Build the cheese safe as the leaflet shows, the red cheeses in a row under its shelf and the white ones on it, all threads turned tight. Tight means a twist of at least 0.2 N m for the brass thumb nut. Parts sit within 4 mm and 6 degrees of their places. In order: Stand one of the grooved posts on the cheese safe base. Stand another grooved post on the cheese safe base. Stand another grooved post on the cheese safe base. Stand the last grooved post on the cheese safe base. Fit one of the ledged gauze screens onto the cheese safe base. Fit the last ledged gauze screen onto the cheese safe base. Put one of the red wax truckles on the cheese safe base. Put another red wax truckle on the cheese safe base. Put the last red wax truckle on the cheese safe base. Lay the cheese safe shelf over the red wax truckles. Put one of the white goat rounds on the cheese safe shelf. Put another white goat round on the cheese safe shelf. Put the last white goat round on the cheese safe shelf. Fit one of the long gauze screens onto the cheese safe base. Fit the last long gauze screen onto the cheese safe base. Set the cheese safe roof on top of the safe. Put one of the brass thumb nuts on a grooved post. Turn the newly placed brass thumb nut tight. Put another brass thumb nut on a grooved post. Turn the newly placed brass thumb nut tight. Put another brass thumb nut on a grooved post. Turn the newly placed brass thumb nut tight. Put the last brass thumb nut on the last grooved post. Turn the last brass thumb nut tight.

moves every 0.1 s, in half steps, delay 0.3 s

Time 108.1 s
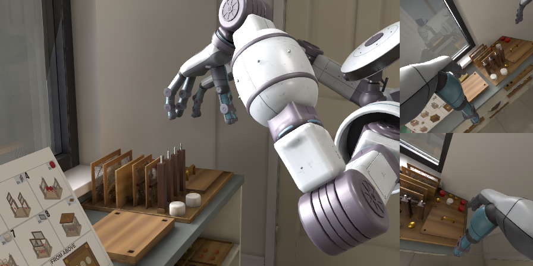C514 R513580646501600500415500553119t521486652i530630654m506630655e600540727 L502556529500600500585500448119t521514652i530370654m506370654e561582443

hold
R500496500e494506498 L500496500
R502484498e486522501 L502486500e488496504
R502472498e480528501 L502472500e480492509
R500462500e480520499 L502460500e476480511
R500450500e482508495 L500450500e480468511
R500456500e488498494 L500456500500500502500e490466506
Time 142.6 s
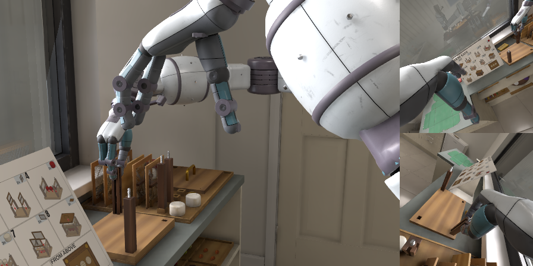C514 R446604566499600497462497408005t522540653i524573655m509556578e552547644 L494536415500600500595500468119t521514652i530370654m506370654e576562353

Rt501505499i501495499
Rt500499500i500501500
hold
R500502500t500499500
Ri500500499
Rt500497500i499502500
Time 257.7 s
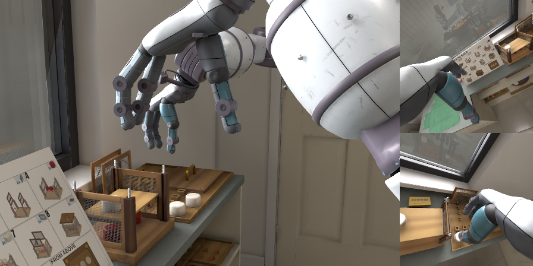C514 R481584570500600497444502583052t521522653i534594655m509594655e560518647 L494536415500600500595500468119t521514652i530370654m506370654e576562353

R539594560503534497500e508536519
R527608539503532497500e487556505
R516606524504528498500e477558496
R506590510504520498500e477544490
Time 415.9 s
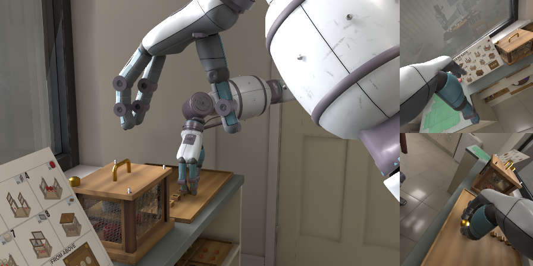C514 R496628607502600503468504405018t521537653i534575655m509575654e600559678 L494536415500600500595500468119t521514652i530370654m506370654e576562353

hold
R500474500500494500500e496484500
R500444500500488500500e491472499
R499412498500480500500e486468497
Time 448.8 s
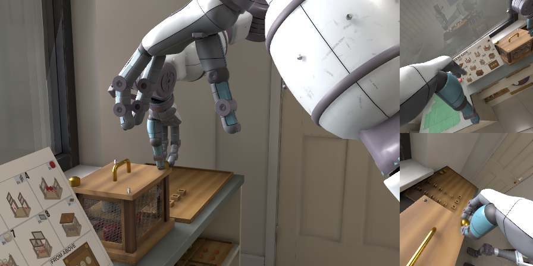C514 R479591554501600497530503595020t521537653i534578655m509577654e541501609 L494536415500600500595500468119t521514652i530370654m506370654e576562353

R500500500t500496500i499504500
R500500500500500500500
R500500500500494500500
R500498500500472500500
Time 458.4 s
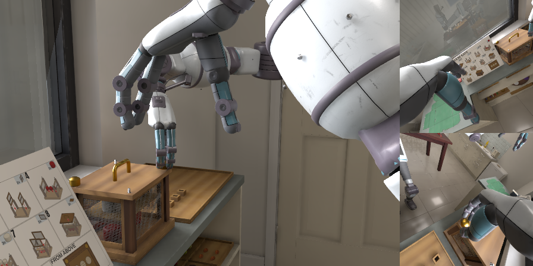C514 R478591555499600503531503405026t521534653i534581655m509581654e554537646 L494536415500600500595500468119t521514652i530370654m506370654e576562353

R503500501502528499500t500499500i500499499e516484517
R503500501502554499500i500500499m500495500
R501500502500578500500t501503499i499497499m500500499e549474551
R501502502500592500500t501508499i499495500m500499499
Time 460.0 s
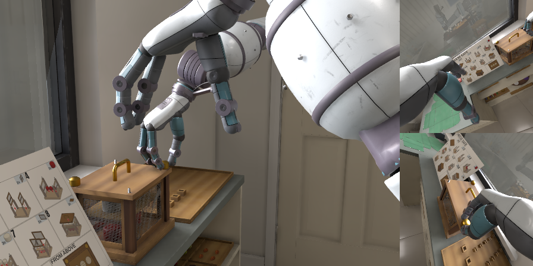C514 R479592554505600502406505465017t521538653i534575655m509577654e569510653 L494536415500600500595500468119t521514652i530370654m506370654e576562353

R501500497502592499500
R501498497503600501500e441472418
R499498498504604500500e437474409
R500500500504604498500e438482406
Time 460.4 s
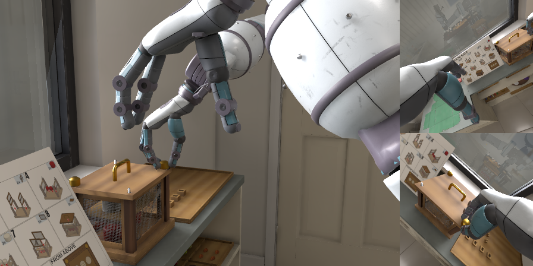C514 R479592554505600499404505526017t521538653i534575655m509577654e562506644 L494536415500600500595500468119t521514652i530370654m506370654e576562353

R501500497504604498500t503509498i499494498
R501498497504604498500e446504416
R500498500504604498500
R502500499503600497500e461508430
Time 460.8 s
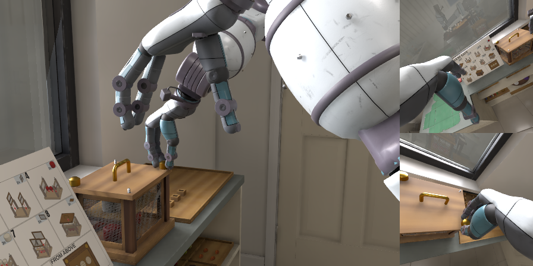C514 R479592554502600497448504586017t521538653i534575655m509577654e550503626 L494536415500600500595500468119t521514652i530370654m506370654e576562353

R501500497501586497500e475484433
R501498497502564499500t503506499i499496499m500497499
R502496499502532499500t501501500i499500500m500499500
R502496499501510497500t500499500i500501500m500499500
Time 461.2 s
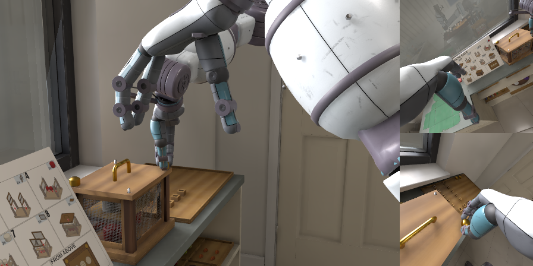C514 R478592554500600497517503599017t520538653i534574655m509577654e542503612 L494536415500600500595500468119t521514652i530370654m506370654e576562353

Rt500499500i500501500m500500499
Rt500499500i500501500m500501500
Rt500499500i500501500
Rt500496500i500504500m500504500
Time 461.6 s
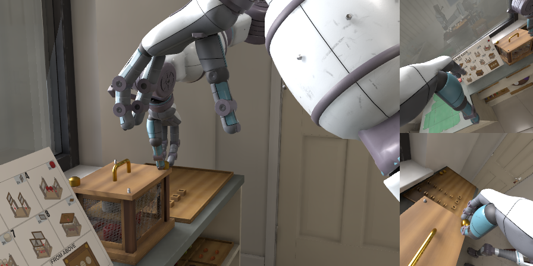C514 R478591554500600498531502595020t520537654i534575655m509578655e541503610 L494536415500600500595500468119t521514652i530370654m506370654e576562353

Ri499509499m500506499
Rt501497500i499509499
Ri499505500m500502500
R500500500500498500500i500500501
R502498499500482500500
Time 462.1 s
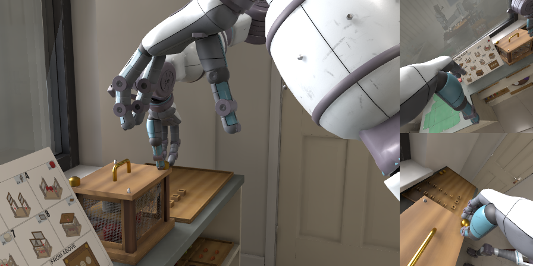C514 R479591554501600498531502595027t520533654i534580655m509582654e541503609 L494536415500600500595500468119t521514652i530370654m506370654e576562353

R502496499498462501500i500498500e515482516
R503496501498438501500
R503498501500418500500e530478542
R501500502500408500500
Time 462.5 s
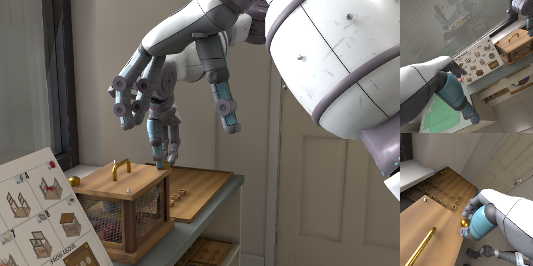C514 R479591554501600498526502597031t521533654i534584655m509584654e541503610 L494536415500600500595500468119t521514652i530370654m506370654e576562353

R501500502499406503500e542486565
R501500502499406503500
R501498502498406501500e552500580
R501502502498406501500
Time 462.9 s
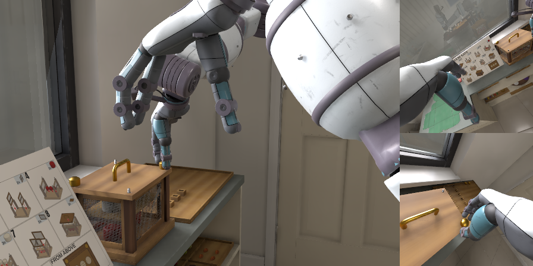C514 R479591554503600498463503593031t521532654i534583655m509584654e549498622 L494536415500600500595500468119t521514652i530370654m506370654e576562353

R499500503498408501500e557518587
R499504503498420501500
R501506502496438502500t500502500i500498500m500499500
R500508500496464502500t500506500i500495500m500496500
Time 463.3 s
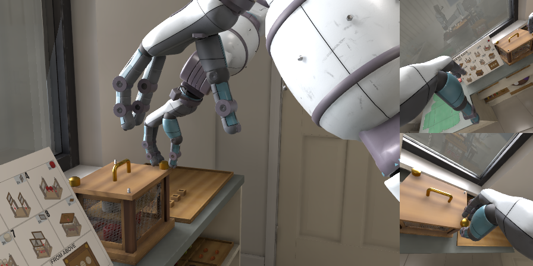C514 R479591554504600500416504555031t521532654i534583655m509584654e557499634 L494536415500600500595500468119t521514652i530370654m506370654e576562353

R498504501498486501500i500494500m500495500
Rt500506500i500494500m500495500
R499500498t500505500i500499500m500495500
Rt500500499m500495500
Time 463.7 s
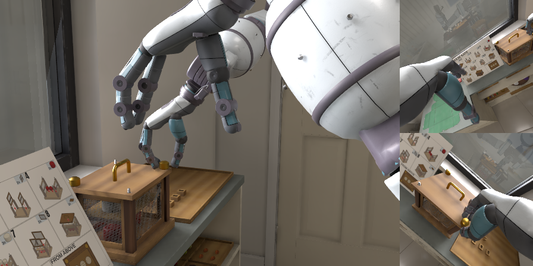C514 R479592555504600501401504511025t521536654i534580655m509582654e564504645 L494536415500600500595500468119t521514652i530370654m506370654e576562353

Rm500498500
Rt501508498i499494499m499498499
Rt502515497i499491498m499496498
Rt502516496i499491497m499495497
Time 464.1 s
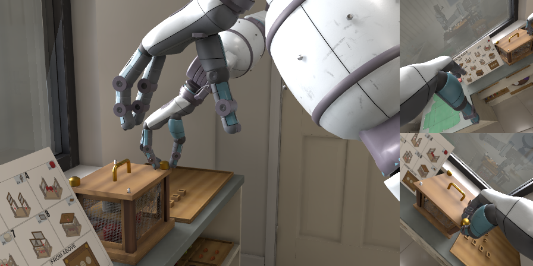C514 R479592555504600501401504510020t520538654i534579655m509577655e564504645 L494536415500600500595500468119t521514652i530370654m506370654e576562353

Rm500495498
R500500500500510500500e496490491
R500500500500524500500e488488481
R499500498500538500500
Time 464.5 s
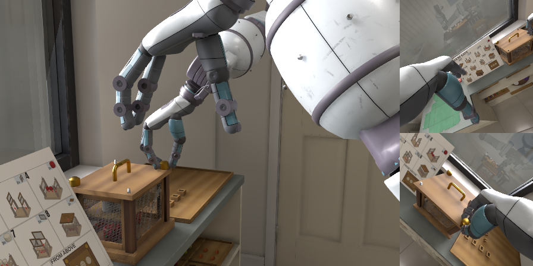C514 R479592555504600501401504511016t521540653i534577655m509576654e564504646 L494536415500600500595500468119t521514652i530370654m506370654e576562353

R499500498500550500500e472482457
R500500500500556500500t504515496i498491498m500494498
R500500500502558499500t506517496i498490498m499493497
R500500500502558499500t506519494i498490497m499492496e466488447
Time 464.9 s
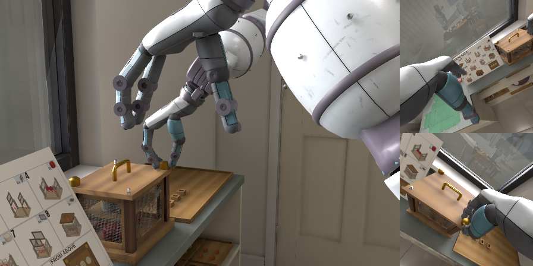C514 R479592554504600500405504531016t519540653i534577654m509577654e562502642 L494536415500600500595500468119t521514652i530370654m506370654e576562353

R500500500502558499500t507519495
R500500500502558499500t509518495e468492448
R500500500501556497500t511518495i497490497
R500498500501548497500
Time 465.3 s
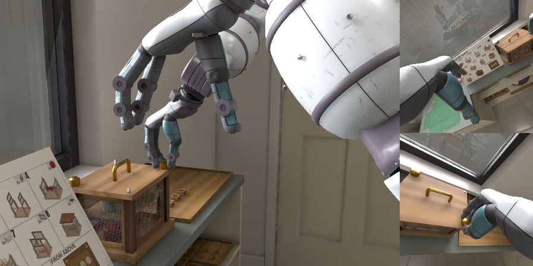C514 R479592554503600498430503571014t515541652i535575655m508576653e554499630 L494536415500600500595500468119t521514652i530370654m506370654e576562353

R500498500502538499500e480502467
R503500501502524499500t513518495
hold
Rt514518494
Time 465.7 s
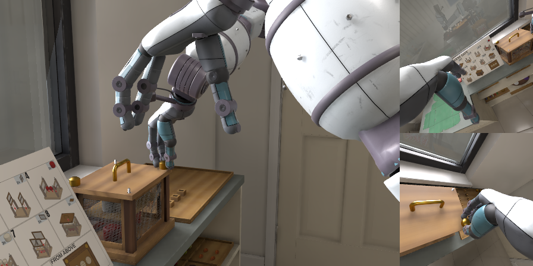C514 R479592554502600497458503591014t515541652i535575655m508576653e548500622 L494536415500600500595500468119t521514652i530370654m506370654e576562353

hold
Rt511516496i497490497m500495499
Rt504507499i499496499m500499500
Rt499500500i500499500m500501500
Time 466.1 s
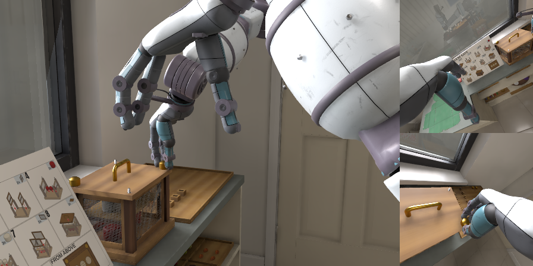C514 R479592554502600498462503592014t517541652i535576655m508574653e548500621 L494536415500600500595500468119t521514652i530370654m506370654e576562353

Rt499500500i500501500m500501500
Rt500499500m500502500
Ri500501500
Rt501498500i500502500m500503500
Rt502494500i499506499m500506500
Rt504495500m500506501
Rt504497500i499505499m501504501
Rt503499500i500501500
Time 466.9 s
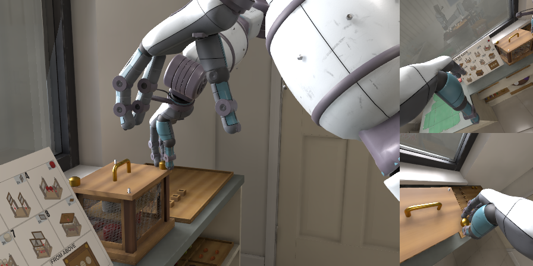C514 R479592554503600498462503593020t516538653i535579655m508578653e548500621 L494536415500600500595500468119t521514652i530370654m506370654e576562353

R498496501t502499500
R498494501
R500494500500484500500
R500496500500464500500e519490525
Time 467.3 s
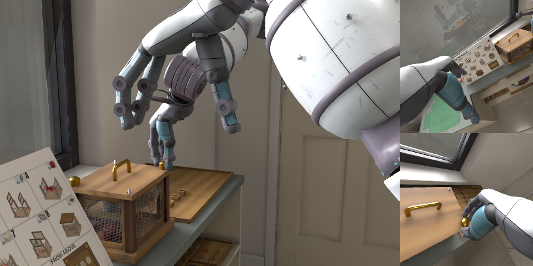C514 R479592554503600498462503593029t520534653i534584654m509583654e548500621 L494536415500600500595500468119t521514652i530370654m506370654e576562353

R501496502498442501500
R501496502498426501500e540500561
R502502504498418501500
R501500502498418501500e547518574
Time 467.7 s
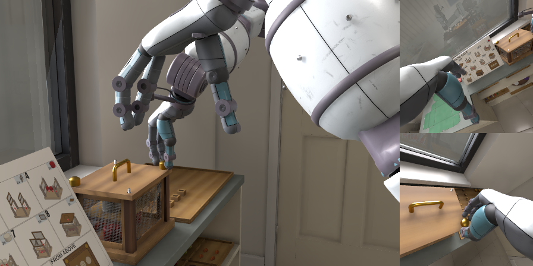C514 R479591554503600498446503584030t521533653i534583654m509583654e551498626 L494536415500600500595500468119t521514652i530370654m506370654e576562353

R501504502498428501500
R499508503498444501500m500499500e533518549
R498508501498466501500t500504500i500496500m500496500
R500504500m500495500
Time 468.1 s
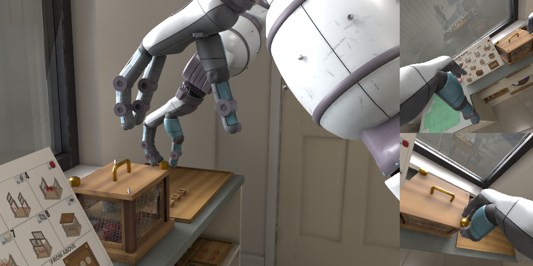C514 R479591554504600500412504547030t521533653i534583654m509583654e558500637 L494536415500600500595500468119t521514652i530370654m506370654e576562353

Ri500495500m500495500
R500500500t500504500i500495500m500495500
Ri500495500m500495500
Rt501500500i499500500m500501500
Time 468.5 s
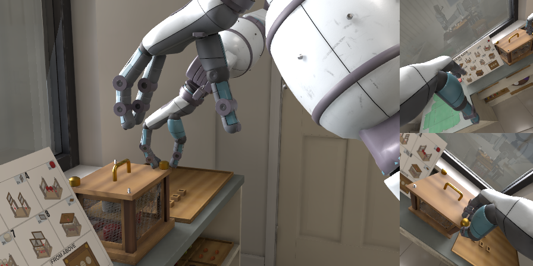C514 R479592555504600501402504521024t521536653i534581654m509580654e563503643 L494536415500600500595500468119t521514652i530370654m506370654e576562353

Rt501506499i499497499m500497499
Rt502515496i498493498m499493497
R500500500t502523492i498488496m499489495
Rt502521493
R500500500500510500500t502522493i498487496m499489496
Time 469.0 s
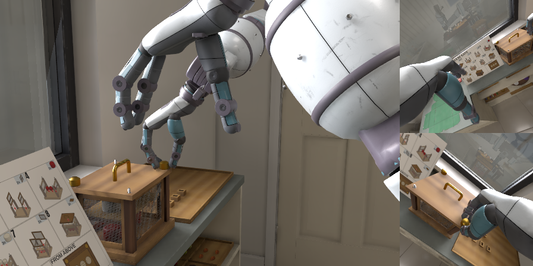C514 R479592555504600500402504521017t522539653i534577655m509576654e563503643 L494536415500600500595500468119t521514652i530370654m506370654e576562353

R500500500500522500500
R500500500500534500500
R500500500500544500500e475484460
R500500500502550499500
R502500499502552499500
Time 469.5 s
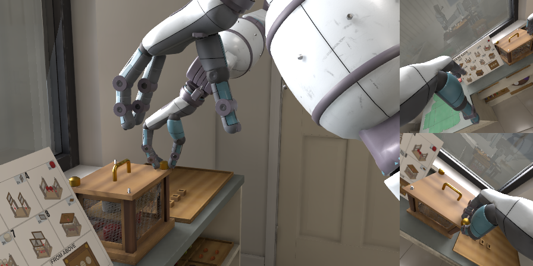C514 R479592554504600500405504531015t520540653i534576654m508575654e560502640 L494536415500600500595500468119t521514652i530370654m506370654e576562353

R502500499502552499500e470490454
R501498502502552499500t509521493m500489495
R500498500502552499500
R502498499502552499500t511521493e471500456
